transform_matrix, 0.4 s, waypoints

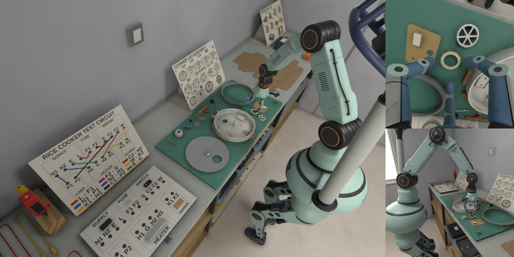R 392 -225 71, 0 0 -100, 25 97 0, 60, tips 0 -39 146, 33 19 146, -33 19 146. Base. Camera 99 831 967, 39 -54 -74, -79 -62 4
matrix: -0.967 0.255 -0.002 0.392 0.255 0.967 -0.003 -0.225 0.001 -0.004 -1.000 0.071; gripper: 0.060; thumb: 0.000 -0.039 0.146; index: 0.033 0.019 0.146; middle: -0.033 0.019 0.146
base: 0.000 0.000 0.000

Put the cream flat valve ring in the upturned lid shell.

matrix: -0.760 0.650 -0.003 0.392 0.650 0.760 -0.002 -0.224 0.001 -0.004 -1.000 0.060; index: 0.034 0.019 0.147; middle: -0.034 0.019 0.147
